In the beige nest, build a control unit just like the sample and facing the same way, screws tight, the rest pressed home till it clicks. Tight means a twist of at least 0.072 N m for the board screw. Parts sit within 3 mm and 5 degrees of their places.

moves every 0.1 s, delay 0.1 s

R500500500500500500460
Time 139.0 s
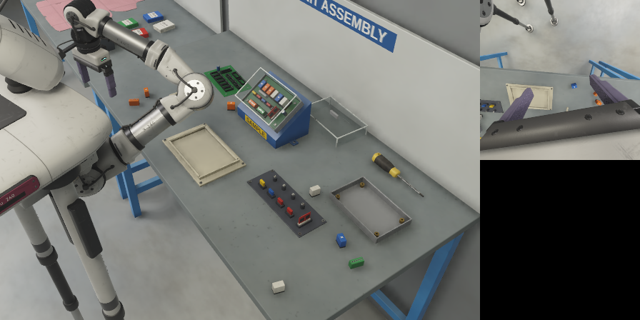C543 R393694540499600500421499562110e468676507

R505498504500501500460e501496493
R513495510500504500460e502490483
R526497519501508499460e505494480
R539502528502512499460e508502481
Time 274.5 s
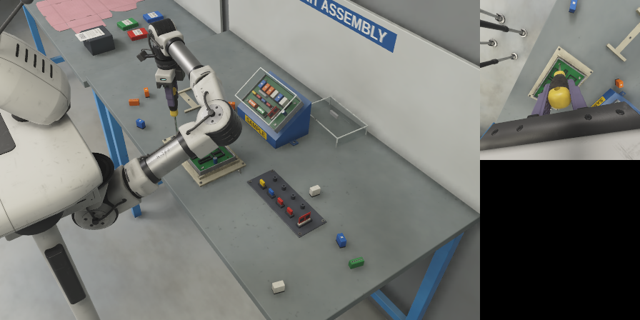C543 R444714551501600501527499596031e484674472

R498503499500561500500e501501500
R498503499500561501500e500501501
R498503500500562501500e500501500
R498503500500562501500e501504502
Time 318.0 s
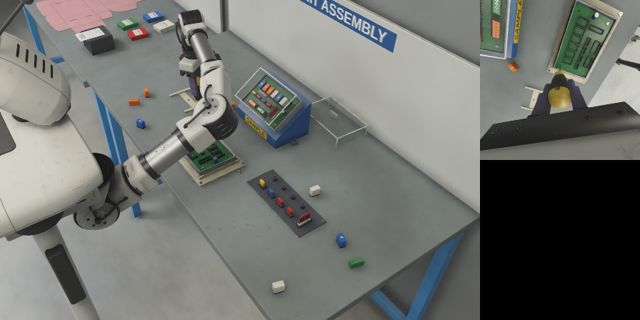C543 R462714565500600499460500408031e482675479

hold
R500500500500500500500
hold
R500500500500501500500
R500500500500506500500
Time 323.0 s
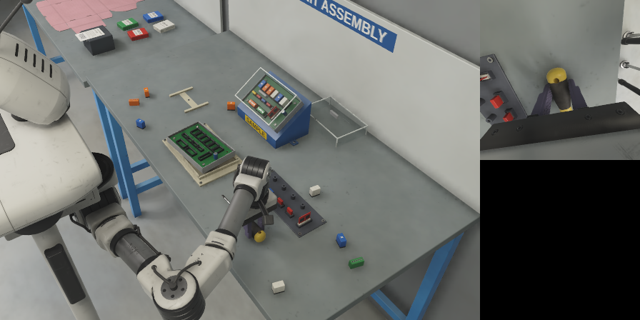C543 R506758457500600500417500444032e467709376

R500500501500500500510
hold
hold
hold
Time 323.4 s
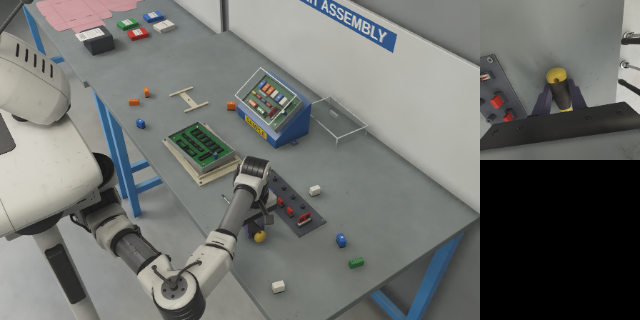C543 R506758457500600500417500444032e466709376

hold
R500497500
R500488500
R500478502499500499500e502490502
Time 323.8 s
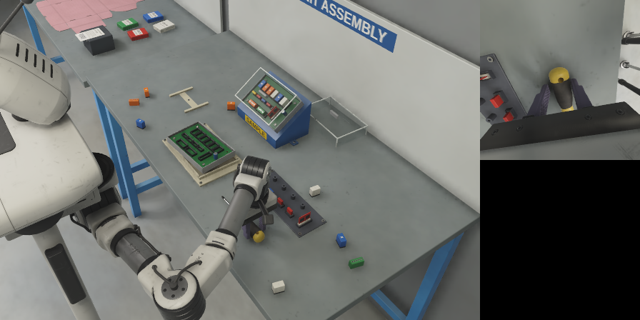C543 R506758457500600500417500444042e467709376

R497471514495500496500e510468513
R493470528490499494500e519448528
R489478543487499492500
R487489554486499491480
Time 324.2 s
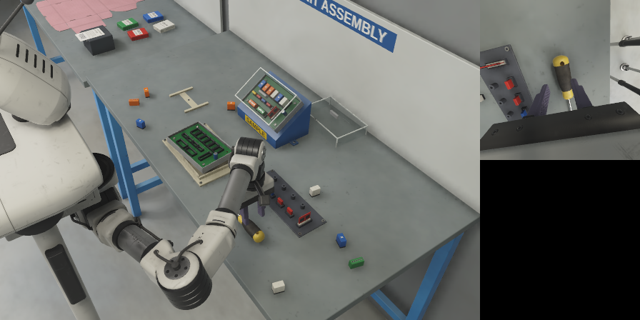C543 R505746463505600493417500444042e471696382

R487497558486498490500
R487499559486498490500
R486500559486499490500
R486500559486498489500e518487591
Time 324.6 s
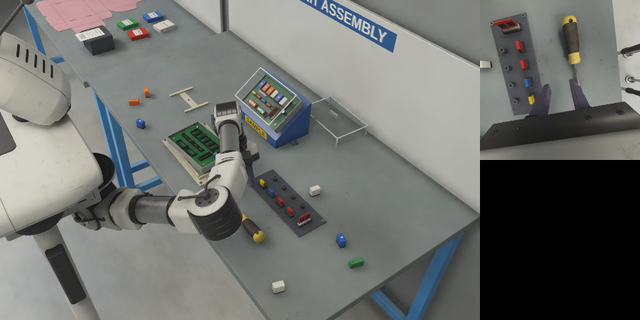C543 R499744487519594472419499442029e486681413

R487501560486498489500
R488503558487498490500
R491509549488498491500
R496515536491498492500
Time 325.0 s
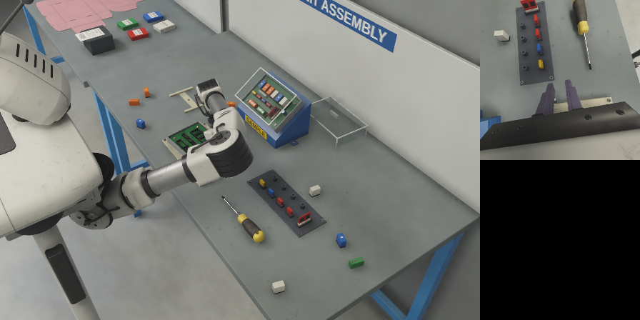C543 R493744512534582454420500440022e490677453

R501515519495499495500
R503510504498500498500
R502505498
hold
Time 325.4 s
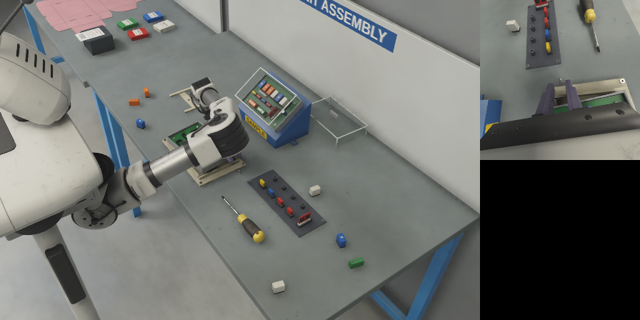C543 R492749522541574446420500440022e489681469

hold
hold
hold
R498491502504499503540
R493482506509499507540
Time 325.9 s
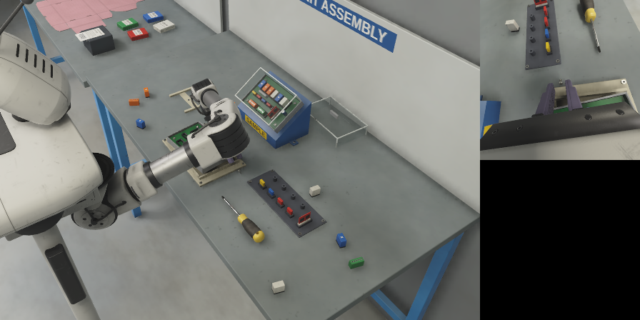C543 R492750522541574447420500440022e489681468

R481475515516499513540
R468475526522499517540
R457482535525499520539e507510484
R451491538526498520500e510521490
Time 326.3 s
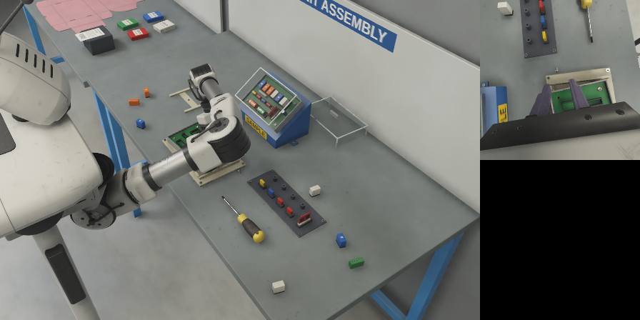C543 R484740528527590466421500438043e489678461

R456499534522498518500
R466503526517499514500
R480506516510500509500
R491506507
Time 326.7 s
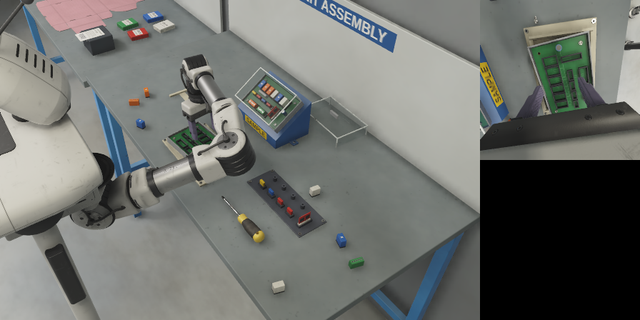C543 R466739542503600497423500436067e493686458

R497505502
hold
R500501500
hold
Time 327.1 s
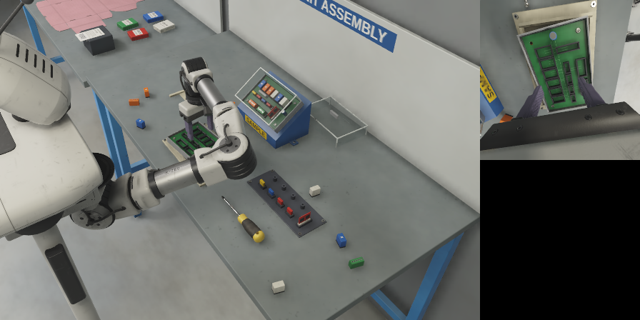C543 R464740544500600500423500436067e494688458

hold
R502514500
R504527500
R503525500501499500500
R501515500
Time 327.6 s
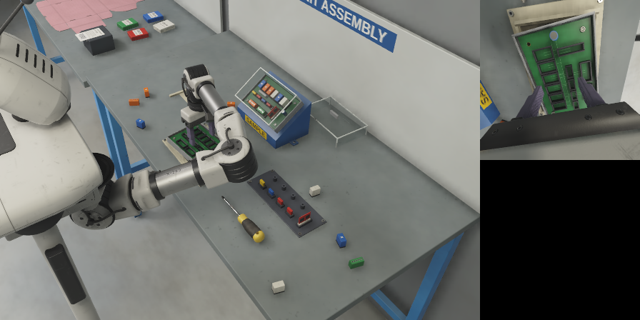C543 R465748544500600500423500436067e494691458

R500507500500500500500
hold
R500501500
hold
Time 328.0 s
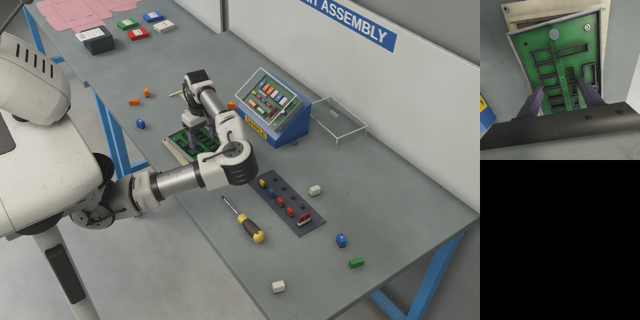C543 R465750544500600500423500436067e495693458

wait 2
R500500500500500500460
R500500500500500500460
R500500500500500500460
R500500500500500500460
R500500500500500500490
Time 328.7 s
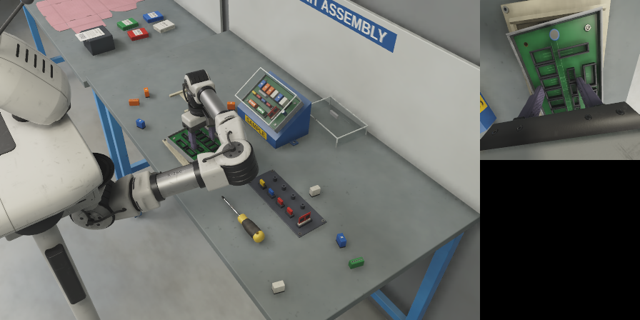C543 R465751544500600500423500436062e495693458

R500500500500500500490
R500499500500500500490
R500497500
R502496499500502500500
R504497498500506500500
R505498497500508500500
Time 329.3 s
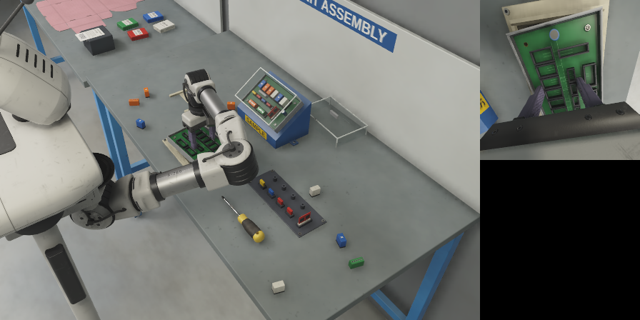C543 R466750543500600500422500438063e495692457

R504499497500506500500
R502500498500504500500
R501501499
R500501500
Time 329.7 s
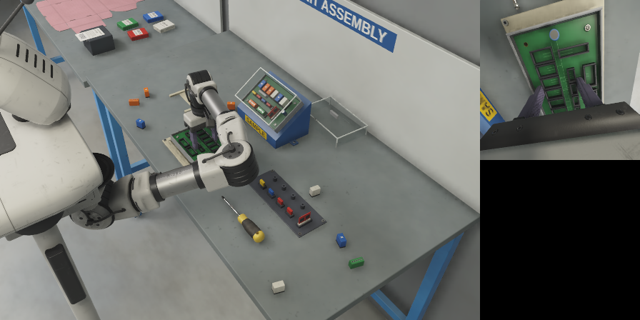C543 R467750542500600500417500445063e495692456

R500502500
R500503500
R500504500
R500504500
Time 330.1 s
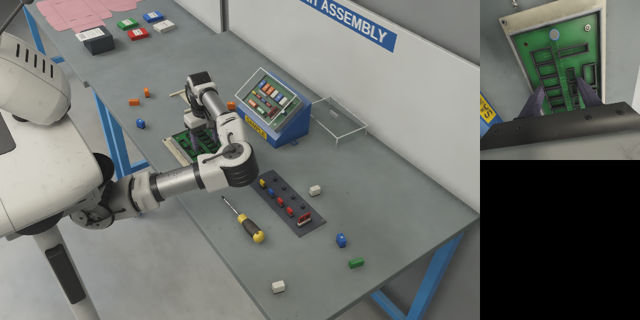C543 R467751543500600500417500445063e495692456

R499504500
R499503499
hold
hold
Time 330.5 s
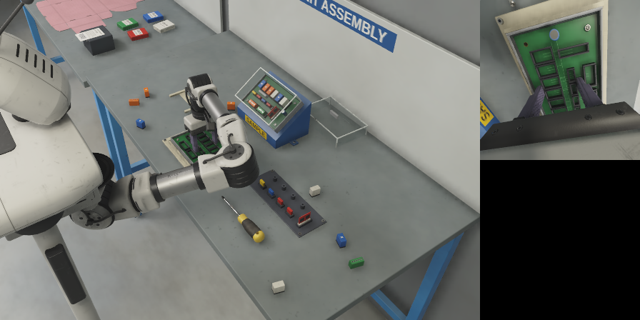C543 R467753542500600500417500445063e495693456

R500501500500500500514
R500501500500500500505
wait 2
R500499500
R500492500
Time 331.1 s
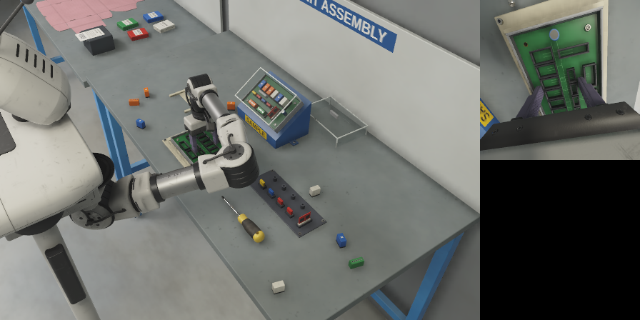C543 R467753542500600500417500445068e495693456

R502483499499500499500
R512476491493500495500
R522472482486499490500e491474508
R534470473480499487500e489471508
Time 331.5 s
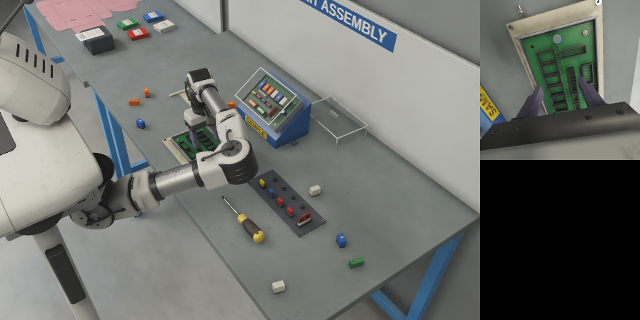C543 R469747541503600496417500445068e494689456

R542475466476499484460e488471508
R543494465475499483460e491481511
R538515469475499483460
R525528479479499486460
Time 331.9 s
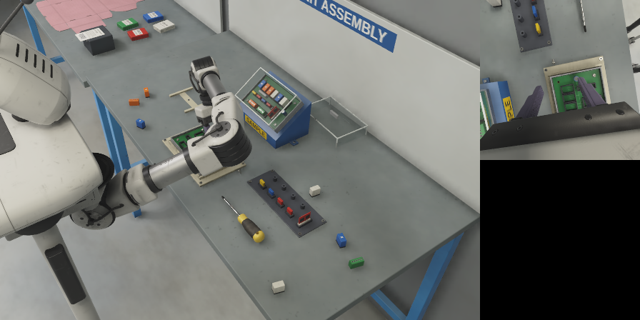C543 R485738528524591466418501443062e490678460

R512529490484499489500
R504521497491499493500
R501512499e496499510
Re495492504
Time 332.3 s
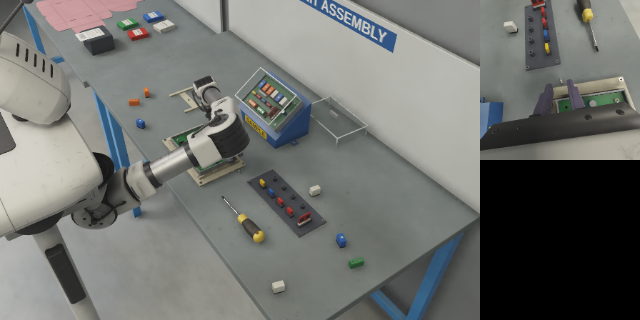C543 R492749522539575446418500442028e489681468

R500501499500500500500e496492503
R500501500500500500504e497494502
Re499498501
hold
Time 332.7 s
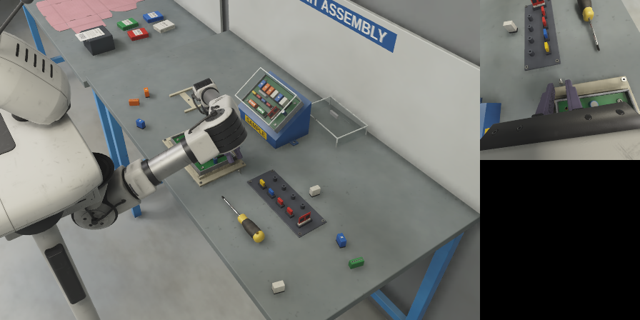C543 R492750522539574446418501442022e487678470

hold
hold
R505511494
R509520488500501501500
R508518489
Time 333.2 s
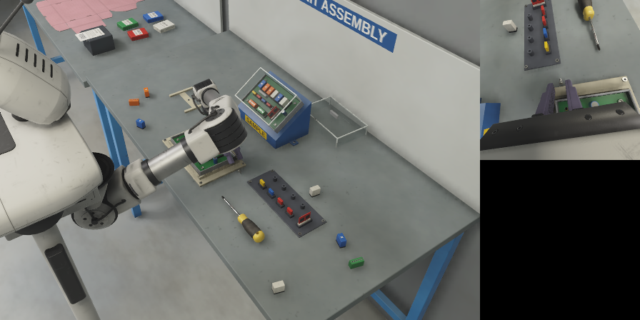C543 R493752521539574446418501442022e487678469

R505510493
R502506497
R501504498
hold
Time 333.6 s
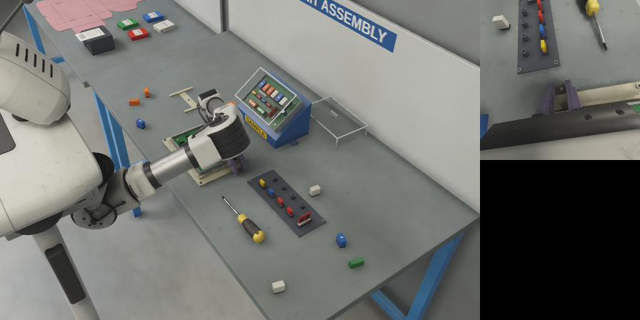C543 R496758518538575445418500443022e489681467

hold
R500501499500500500479
hold
hold
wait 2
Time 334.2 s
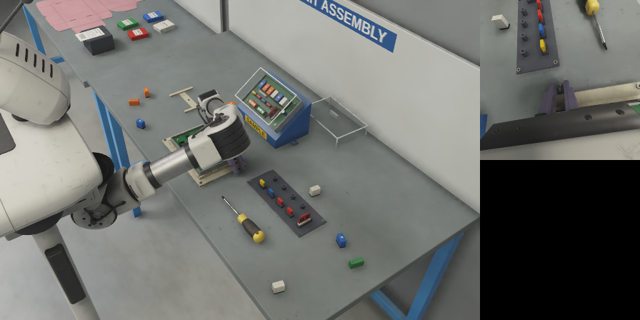C543 R495758518538575445418500443009e489681467

hold
R501497500
R501490500
R505484499506498504500
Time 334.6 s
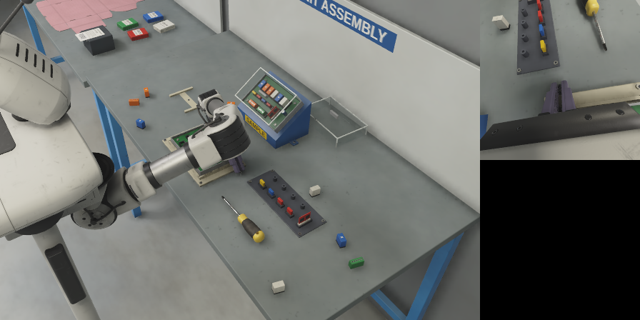C543 R496757517538575445418500443008e489681467

R513483496517495512500
R522486492527493522500
R531490489534491529500e509523407
R537491488537490532500e506545408
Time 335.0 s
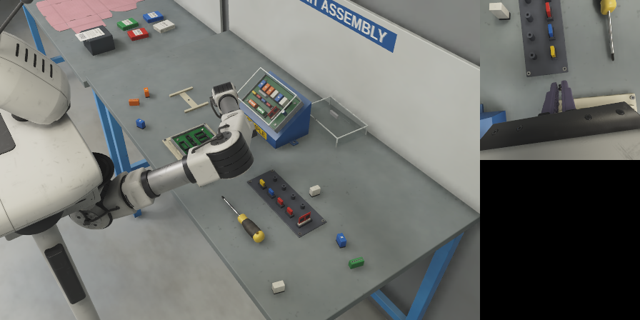C543 R502750515522594472423499436008e491678448

R539491487537490534500e503561427
R536494487534490534500
R531500487529491531500
R522504490521493523500
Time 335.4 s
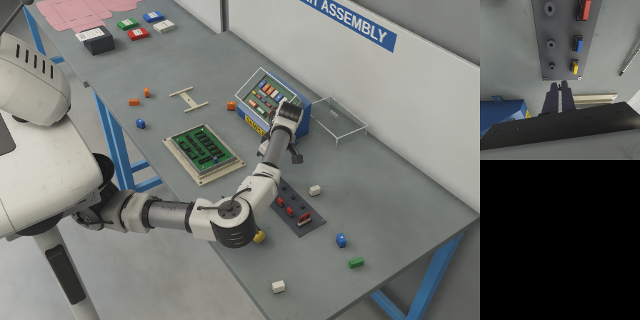C543 R518747510474594522434499425008e493700417

R511507495511496512500
R503506499503499504500
R500504500500500501500
hold
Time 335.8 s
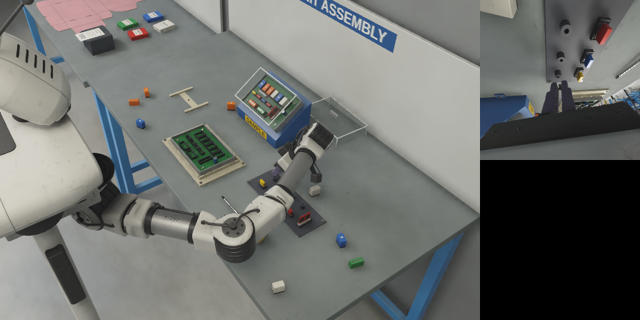C543 R523749508458584534438500422008e494712416

hold
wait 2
R501503500
R502506500
R502508500
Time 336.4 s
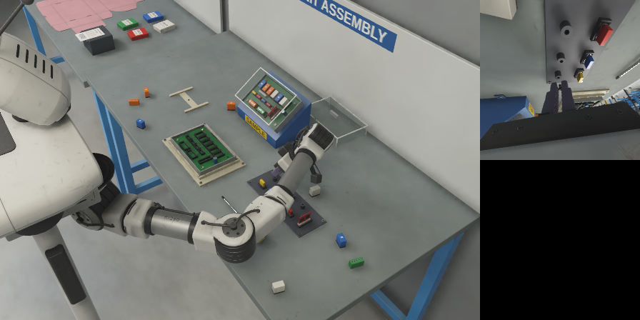C543 R523750508458584533438500422008e494713416

R501507500
R500506500
R500505500
R500503500
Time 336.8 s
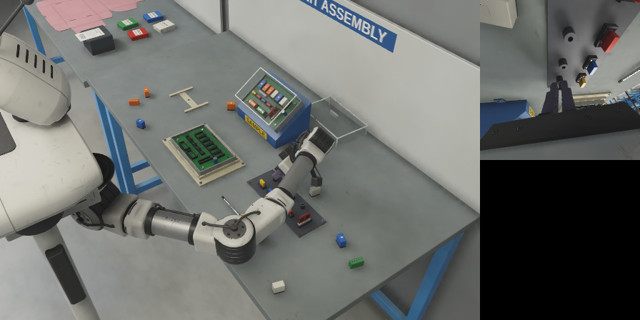C543 R523753508457584533438500422008e494714416

hold
R500501500
hold
hold
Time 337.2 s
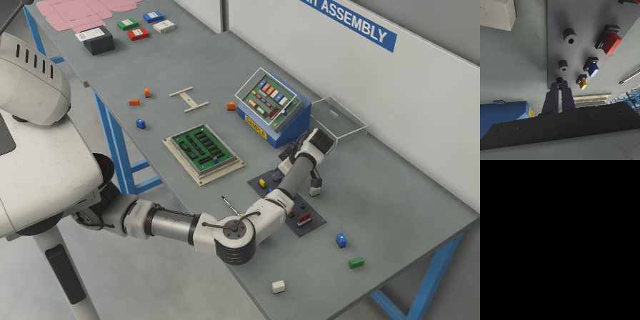C543 R523754508457584533438500422008e494715416

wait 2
R501501499
hold
R500502500
hold
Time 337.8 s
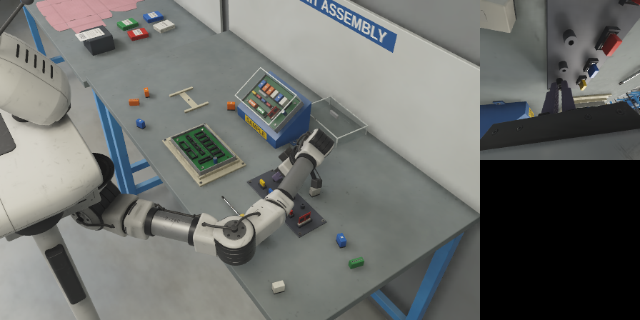C543 R523754507457584533438500422008e494715416

hold
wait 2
R501501500501500500514
R501501500501500500504
R501500499
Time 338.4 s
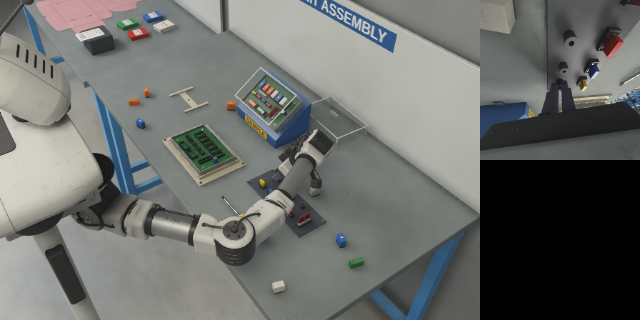C543 R523754507457584534438500422008e494715416

R500493500
R500487500498501499500
R500488500493505493500
R501492500487510486500
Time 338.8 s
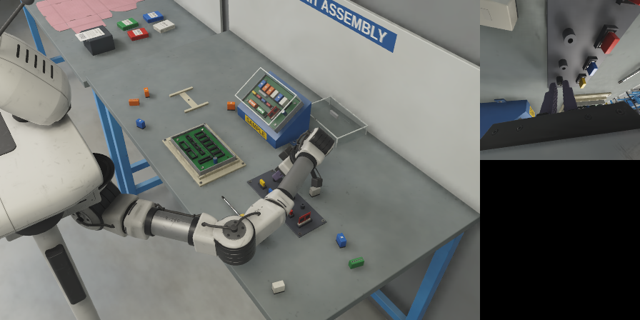C543 R524752507458584534437500422012e494714416

R501494500481515481500
R500493500477517479500
R499493500479515482500
R499494500484511487500e499472518
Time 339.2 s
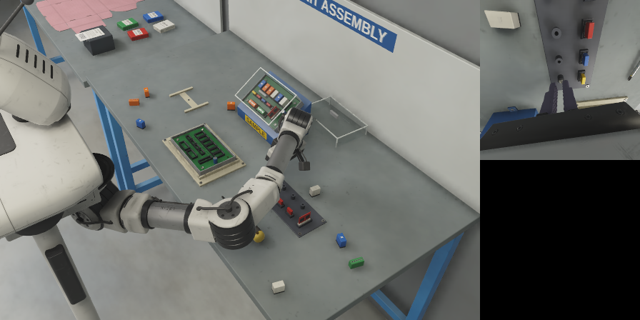C543 R524749507487598515423499436012e492697417

R499496500491506493500
R497497502496502497500
hold
R499500501
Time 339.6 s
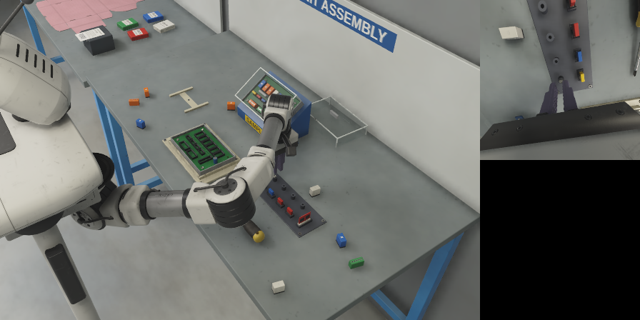C543 R523747508500600500416500445012e492689422

hold
hold
hold
R499512501501500501500
R499523501501501501500
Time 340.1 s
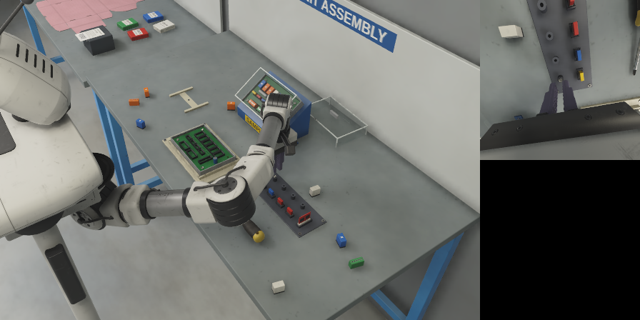C543 R523747508500600500417500445012e492689423

R499521501
R499511501
R499505500
R500504499
